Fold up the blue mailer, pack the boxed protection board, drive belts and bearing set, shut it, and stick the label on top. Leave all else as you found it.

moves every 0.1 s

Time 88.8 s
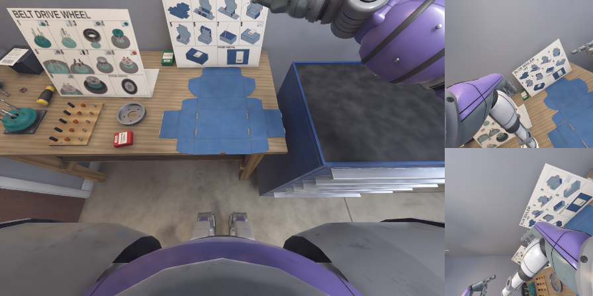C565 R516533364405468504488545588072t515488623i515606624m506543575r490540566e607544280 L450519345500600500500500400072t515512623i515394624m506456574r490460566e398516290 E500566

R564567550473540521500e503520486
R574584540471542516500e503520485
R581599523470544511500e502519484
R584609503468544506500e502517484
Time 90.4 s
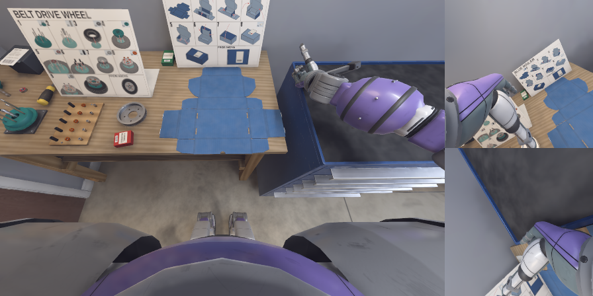C565 R573593382475487596533592522066t515490624i514598626m506544574r489540566e609555271 L450519345500600500500500400072t515512623i515394624m506456574r490460566e398516291 E500566

Ri501520492 L503506505498506501500
R501504500500500500500i501520492 L503511508496509502500
Ri501521491 L504517511495513501500e505512505
L506522515494517501500e507517507
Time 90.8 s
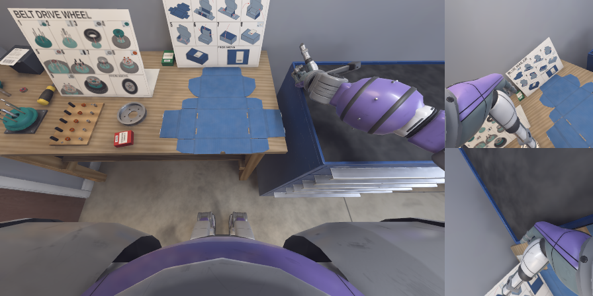C565 R573592382475486596533592522067t515490624i515600625m506544574r490540566e609555271 L452524348498600495486495401072t515512623i515394624m506456574r490460566e399519293 E500566

Ri501521491 L506527517494520501500e507519507
Ri501520491 L507533518494523500500e508522507
Ri501521490 L507537519495525499500e509525506
L507544521496527498500e510528505
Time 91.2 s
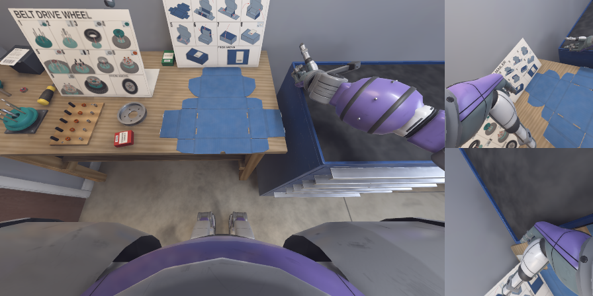C565 R573592382475486596533592523067t515490624i515601625m506544574r490540566e609555271 L454538355495599487454486413072t515512623i515394624m506456574r490460566e403529296 E500566

Ri501521490 L506548520498527496500e510530503
Ri501521490 L505552519500526495500e510532502
L505556518502525494500e511532500
Ri501522489 L505561516503524493500e511533498
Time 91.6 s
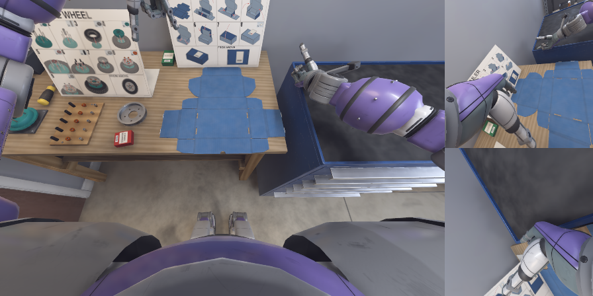C565 R572592382475486596533592523068t515490624i516602625m506544574r490540566e609555271 L456561363497599487422490438072t515512623i515394624m506456574r490460566e408543297 E500566

Ri500522489 L505559513505521493500e511531496
Ri500522489 L504561509505518493500e511531495
L503559506506516493500e510529493
Ri500523488 L502556503507513494500e509526492
